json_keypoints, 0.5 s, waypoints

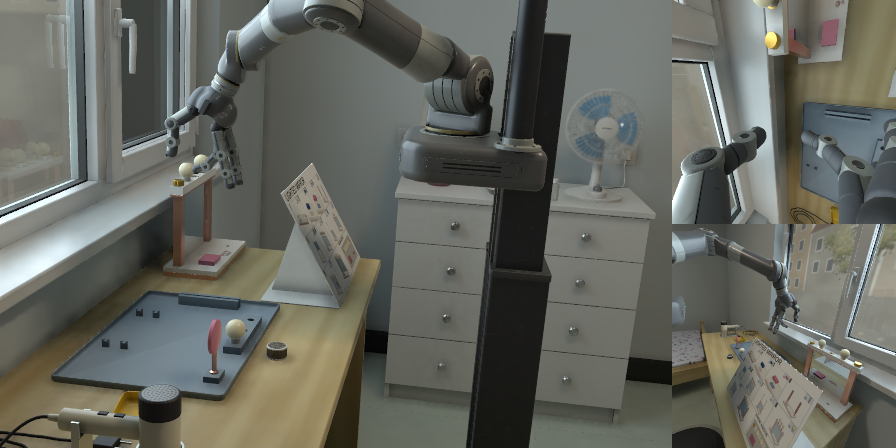R 659 -19 332, 46 1 -89, -88 8 -46, 47, tips 0 -36 176, 30 124 157, 0 34 178, -30 125 157. Base. Camera 86 1724 653, 12 -96 -25, -99 -14 5
{"arm": {"points": [603.3, -20.2, 438.6, 688.3, -21.9, 347.5, 629.0, -16.3, 316.7], "thumb": [0.0, -36.2, 175.8], "index": [30.3, 124.2, 157.0], "middle": [0.0, 34.2, 178.2], "ring": [-30.3, 125.1, 156.6]}, "base": [0.0, 0.0, 0.000]}

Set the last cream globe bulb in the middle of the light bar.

{"arm": {"points": [539.6, 127.0, 420.8, 615.7, 142.5, 323.2, 559.5, 115.1, 298.3], "thumb": [0.0, -36.7, 175.7], "index": [30.3, 124.4, 157.8], "middle": [0.0, 33.8, 178.2], "ring": [-30.3, 125.0, 156.9]}, "base": [-0.1, 0.0, 0.000]}
